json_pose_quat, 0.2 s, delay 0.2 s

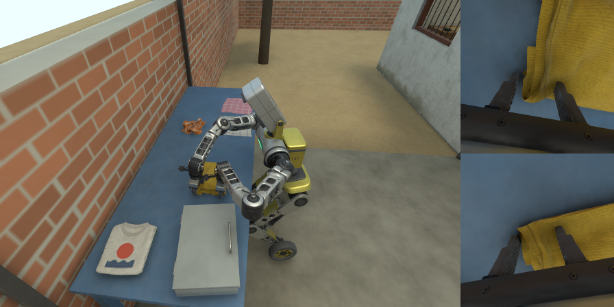R 481 109 17, 8 -13 -99, -27 -96 11, 54. L 345 149 17, 7 -13 -99, -28 -96 11, 54. Base. Camera 376 1002 1013, -8 -76 -65, -99 11 -1
{"right": {"position": [0.481, 0.109, 0.017], "rotation": [0.061, 0.988, -0.135, 0.047], "gripper": 0.054}, "left": {"position": [0.345, 0.149, 0.017], "rotation": [0.060, 0.988, -0.137, 0.046], "gripper": 0.054}, "base": [0.000, 0.000, 0.000]}

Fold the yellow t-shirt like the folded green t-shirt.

{"right": {"position": [0.481, 0.110, 0.012], "rotation": [0.061, 0.988, -0.135, 0.044]}, "left": {"position": [0.346, 0.150, 0.012], "rotation": [0.058, 0.988, -0.137, 0.044]}}
